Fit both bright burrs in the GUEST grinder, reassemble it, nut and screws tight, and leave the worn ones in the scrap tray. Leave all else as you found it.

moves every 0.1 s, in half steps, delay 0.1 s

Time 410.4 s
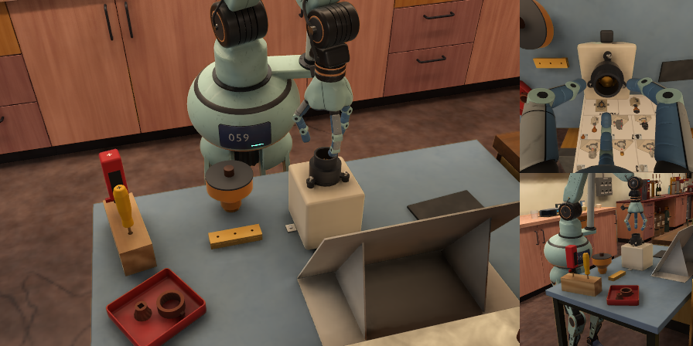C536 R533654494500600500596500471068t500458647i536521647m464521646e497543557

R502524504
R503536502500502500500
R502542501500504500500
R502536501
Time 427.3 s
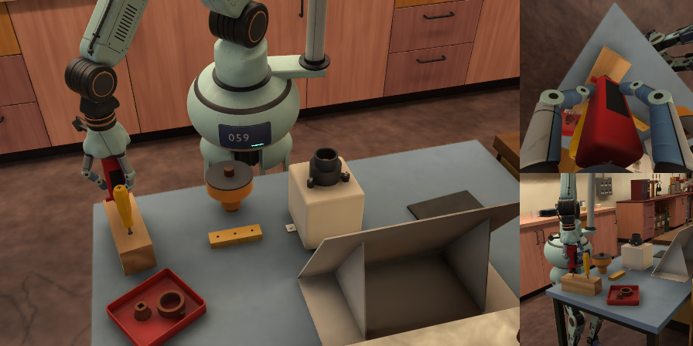C536 R417673489500600500592500540041t500474645i526515646m474515646e458554543

R503408500
R516410502
R535422506i465482478m535481478
R563444508
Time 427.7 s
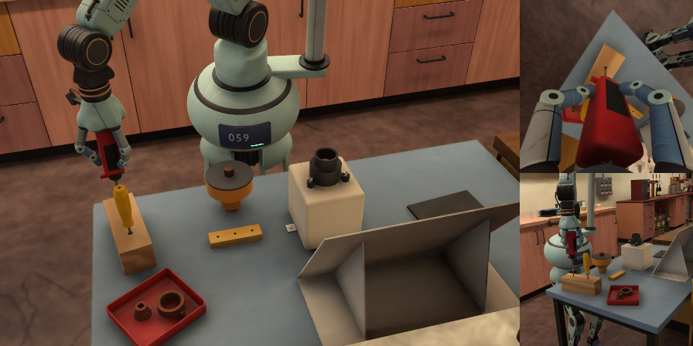C536 R420655489500600500592500540041t500474645i526515646m474515646e464547552

R588458511
R601468511
R604474513501500498500
R601476514
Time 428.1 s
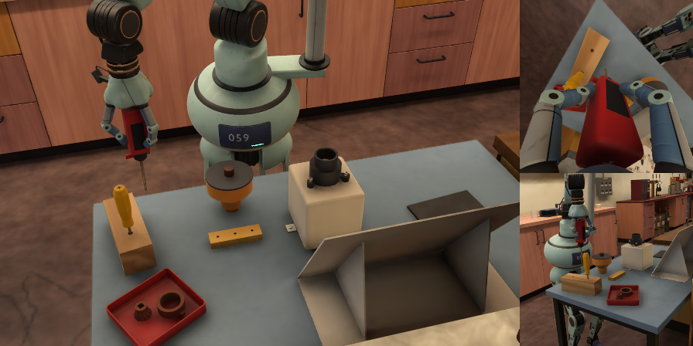C536 R439647492500600500592501540041t500475645i526515646m474515646e475541561

R602476512
R603476510500500497500
R602478512
R602476512
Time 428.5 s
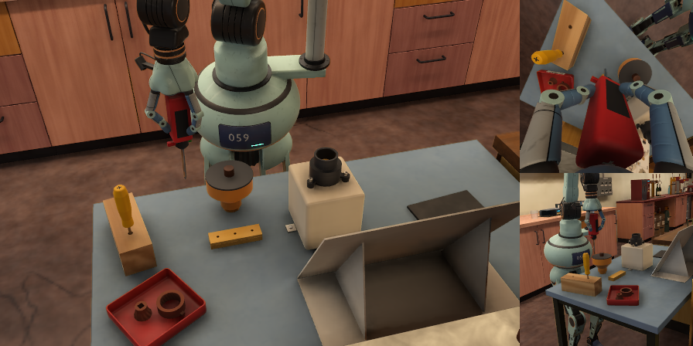C536 R461642495500600500592500540041t500475645i526515646m474515646e482537571

R604476513
R602476512
R603476510t500525488i464482477m536482477
R605476512
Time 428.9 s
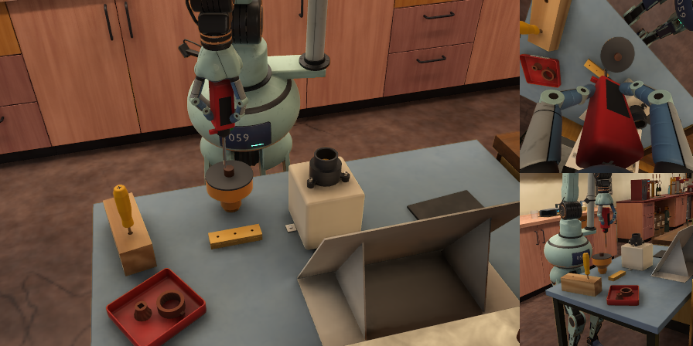C536 R484637498500600500592500540041t500475645i526515646m474515646e484536578

R602476512501500496500
R601476511
R602478509
R606478510
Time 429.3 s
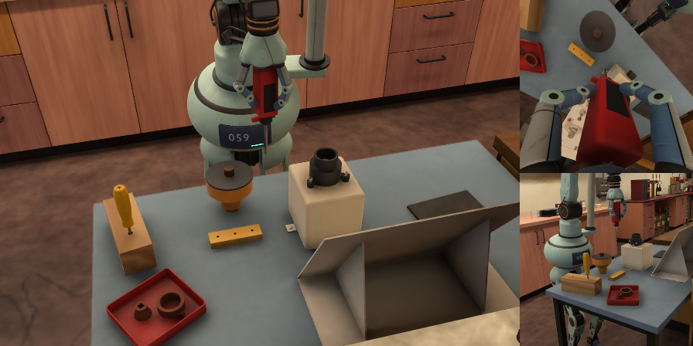C536 R506632502501600500592499540041t500475645i526515646m474515646e485535579

R603484510
R587500509
R569518507
R542528503
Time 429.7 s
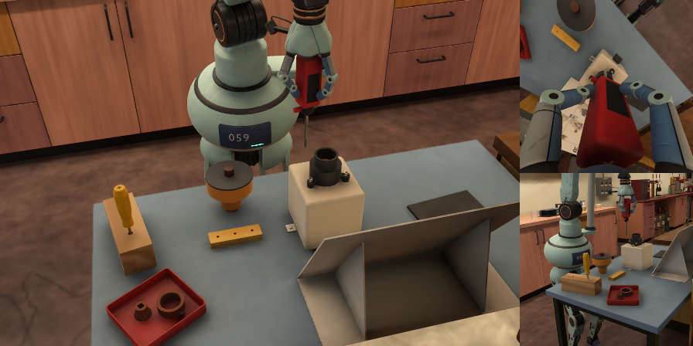C536 R527630504501600500592499540041t500475645i526515646m474515646e487536575

R514528501
R500516500
hold
R500500500
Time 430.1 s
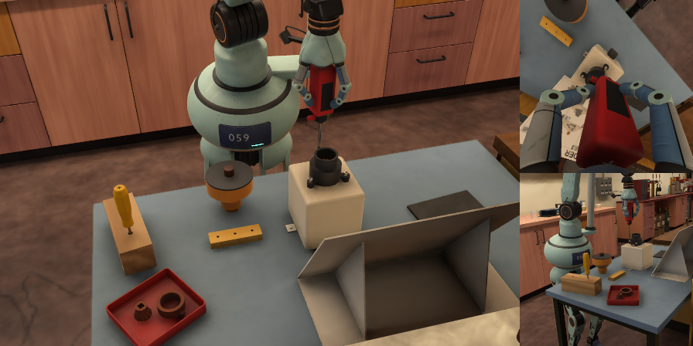C536 R530635505501600500592498540041t500475645i526515646m474515646e488537573

hold
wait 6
Rt500524489i463483477m537483477
hold
hold
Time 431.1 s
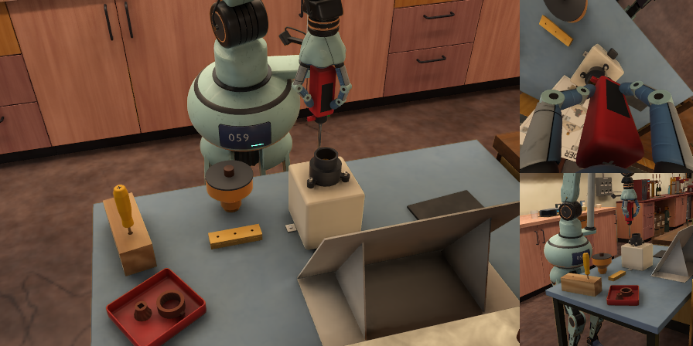C536 R530635505502600500592498540041t500475645i526515646m474515646e488537573

R500504500
R500512503
R500520503
R500522500
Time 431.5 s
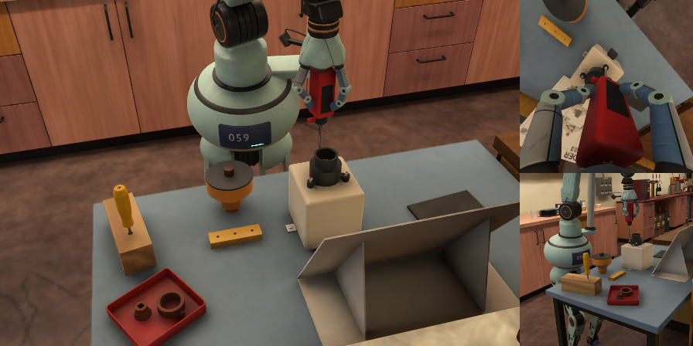C536 R530637505502600500592498540041t500475645i526515646m474515646e489537572

R500520500
Rt500525487i466480479m534479479
hold
hold
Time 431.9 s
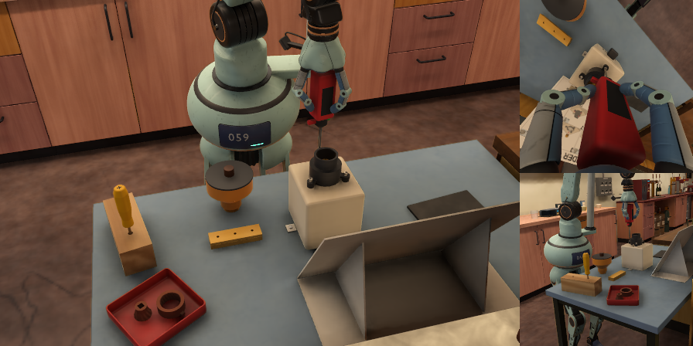C536 R531638505502600500592498540040t500476645i525516646m474515646e489537572

hold
hold
hold
hold
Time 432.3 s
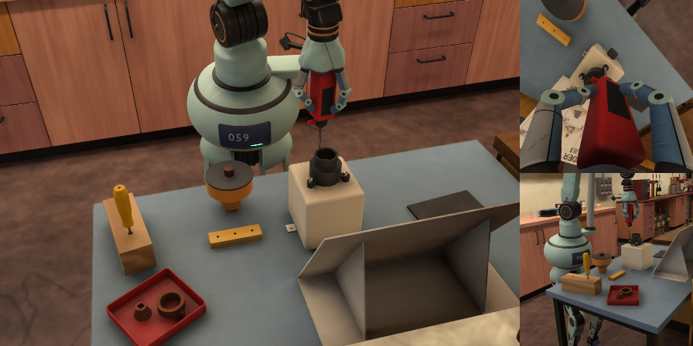C536 R531638505502600500592498540040t500476645i525516646m474515646e489537572

hold
R500512500
hold
hold
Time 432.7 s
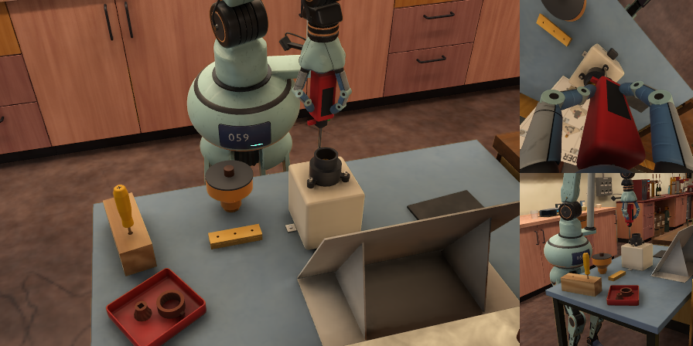C536 R531638505502600500592498540040t500476645i525515646m474515646e489537572

R499510502
hold
hold
R500510500
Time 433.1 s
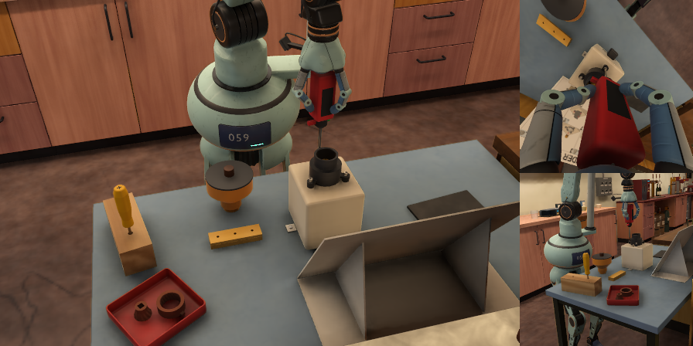C536 R530639505502600500592498540040t500475645i525515646m474515646e489537572

hold
R500512500
hold
hold
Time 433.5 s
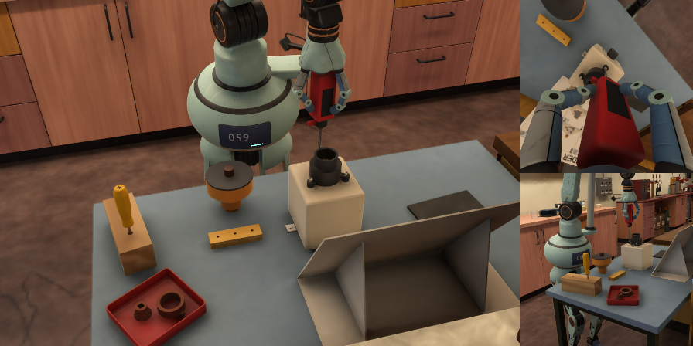C536 R531639505502600500592498540040t500475645i525515646m474515646e489537572

hold
hold
hold
hold
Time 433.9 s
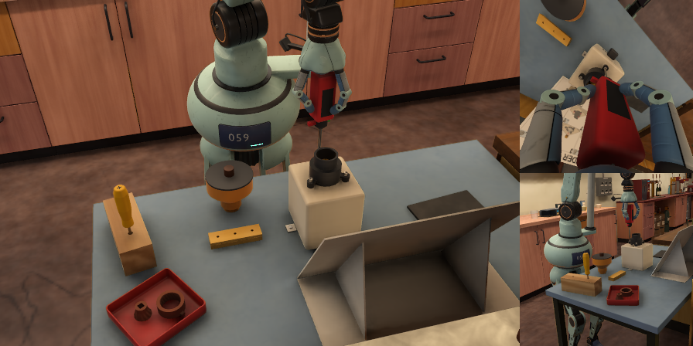C536 R531639505502600500592498540040t500475645i525515646m474515646e489537572

hold
hold
hold
hold
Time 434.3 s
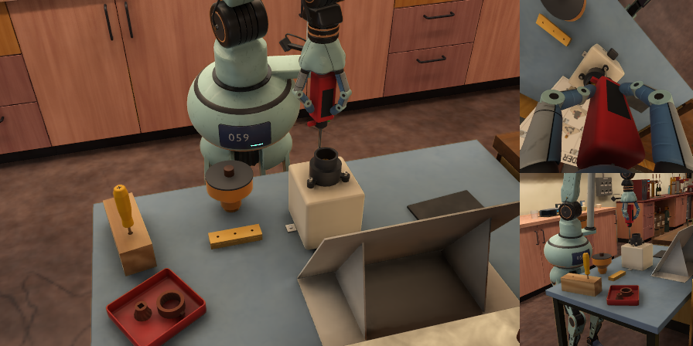C536 R531639505502600500592498540040t500475645i526514646m475516646e489537572

R499508502
Ri461484478m529476479
Ri458488478m524473481
Ri455492478m520470482
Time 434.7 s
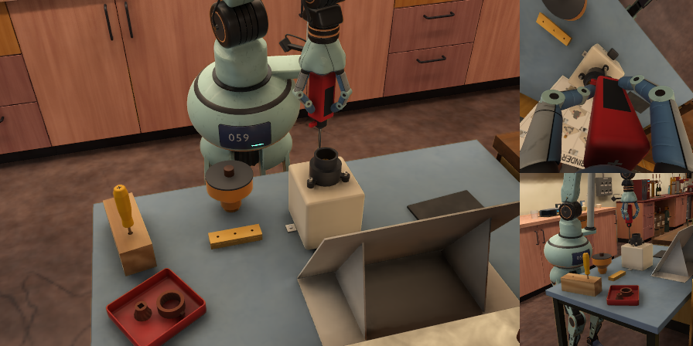C536 R531639505502600500591498541041t500476644i534508646m484521644e489537571

Ri454494478m519469482
Rt501524488i453494477m518468482
Rt501524488i453495477m518467481
Rt501524488i452496477m518466481
R499502502501502498500
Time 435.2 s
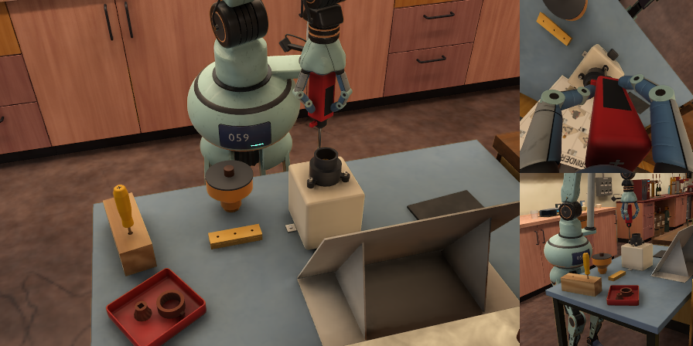C536 R531639505501600500591499542040t500476644i533509646m483520644e489537572

R500498500501498498500t501524488i451497476m517465481
R500496500500492500500t501524488i451498476m517464481
R500494500498484499500t501524487m517464480
R501494498500478497500t501524487i452497475
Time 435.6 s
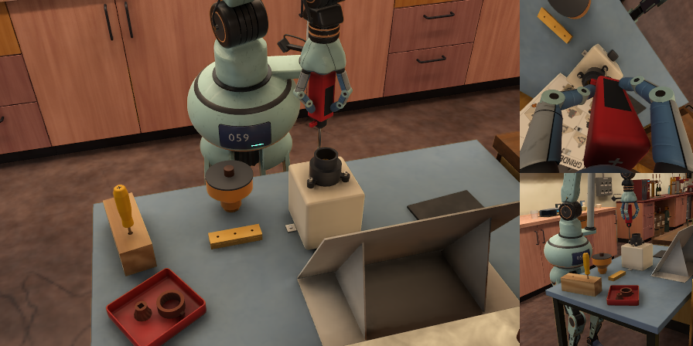C536 R531639505501600501586498552040t500476645i531512646m480517645e489537572

R500494497501476498500t502525487
R501494496500478500500t502525487
R502492497500478500500t502525487i456492475m525469478
R501492498500476500500t502525487i459491476m527471478
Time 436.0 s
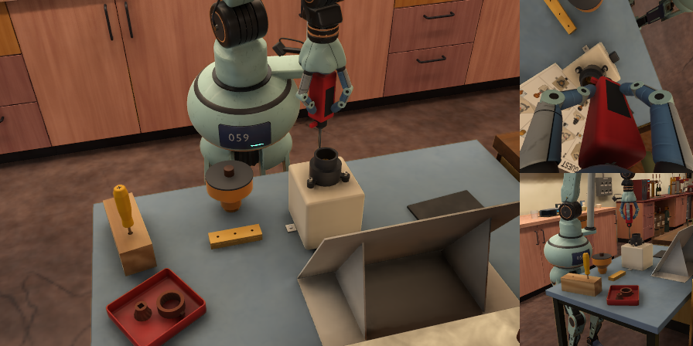C536 R530639505502600501572498569040t500475645i524517646m473512646e489537572

R501492498500476500500t502525487i461489477m530473478
R501492498500476500500t502525487i464488478m532476478
R502492497500476500500t502525487i467486479m535478478
R501492498500486500500t501525487i470484480m537481477
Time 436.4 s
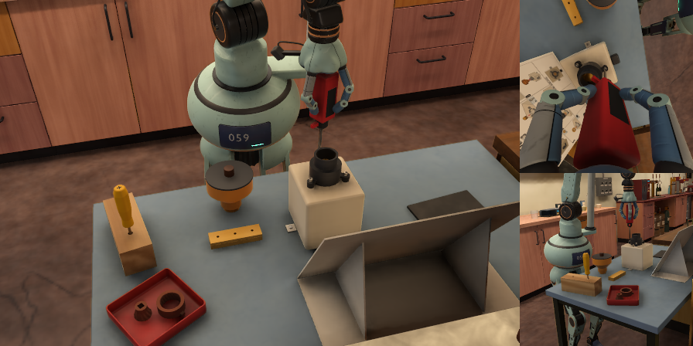C536 R530639505501600501556498583040t500476645i517521645m467507646e489537571

Rt501524487i473482481m540483477
Rt501524487i474480481m541484477
Rt501524487i475479481m541486477
R500498500
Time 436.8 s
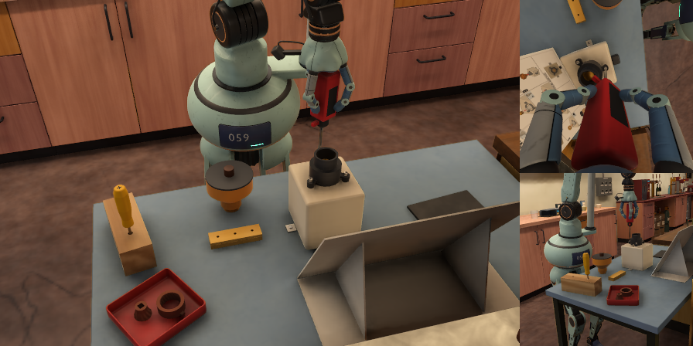C536 R531638505501600501555498583040t500476644i517520645m467507646e489537572

R502488501501504498500t501524487i475478481m542487477
R504476501500510500500
R518476503500518500500i475477481m542488477
R534486505500524500500
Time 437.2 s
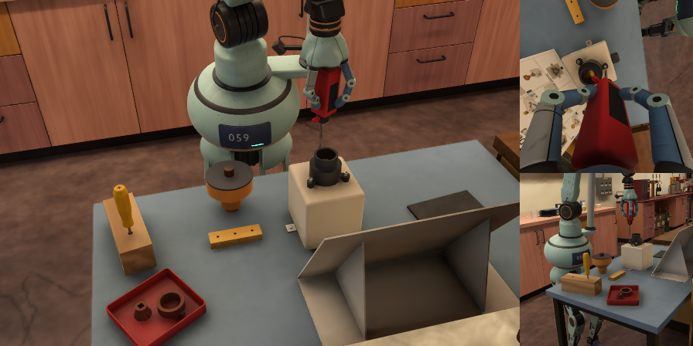C536 R532634505501600502562498579040t500476644i519519645m469509646e489537572

R543494494500528500500
R544498483500530500500i473477480m541487476
R539498469501532498500
R532498462500532497500
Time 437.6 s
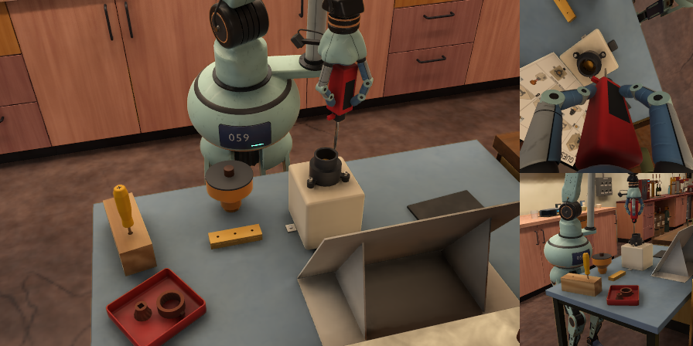C536 R542634502502600502578498563039t500476644i524516646m473513646e493539567

R521500454498532499500t500524488i468479479m537484478
R508500451500532500500
R499504460500526500500i465481478m535483479
R494508471498518499500
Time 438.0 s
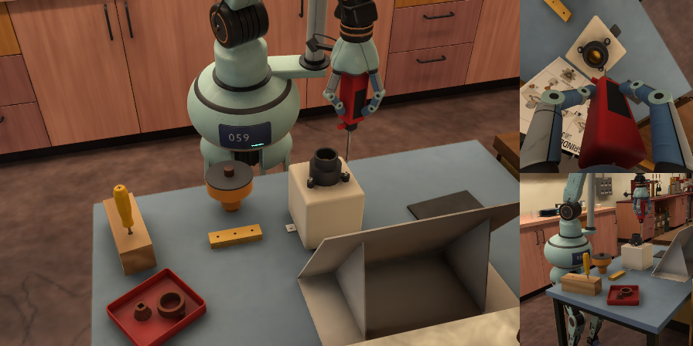C536 R545634492502600501590498543039t500476645i526515646m475515645e497542560

R494506484498510499500
hold
R500498500
hold
hold
